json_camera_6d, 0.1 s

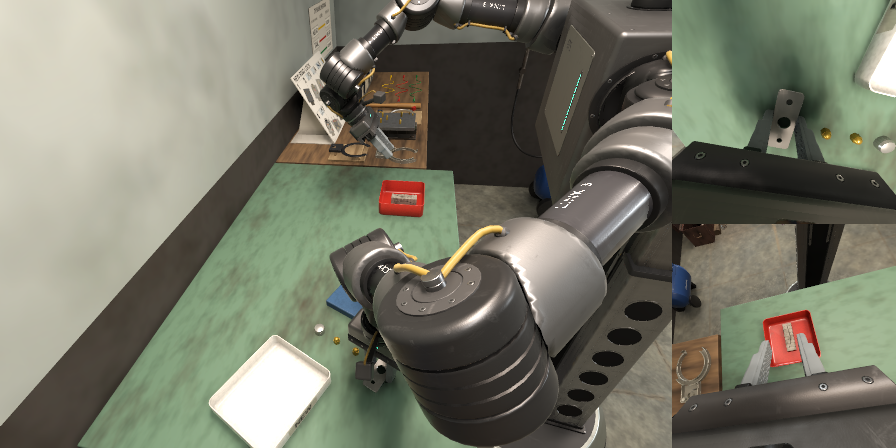R 146 -208 992, 68 65 34, -20 62 -76, 36. L 84 271 660, 7 78 62, -80 -33 50, 31. Camera 640, -7 -78 -62
{"right": {"position": [0.146, -0.208, 0.992], "rotation": [0.704, -0.446, -0.553, -0.205, 0.618, -0.759], "gripper": 0.036}, "left": {"position": [0.084, 0.271, 0.660], "rotation": [-0.599, 0.526, -0.604, -0.798, -0.330, 0.504], "gripper": 0.031}}

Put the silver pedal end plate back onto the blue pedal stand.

{"right": {"position": [0.146, -0.208, 0.991], "rotation": [0.705, -0.444, -0.552, -0.205, 0.618, -0.759], "gripper": 0.036}, "left": {"position": [0.084, 0.266, 0.657], "rotation": [-0.598, 0.526, -0.605, -0.799, -0.329, 0.504], "gripper": 0.000}}
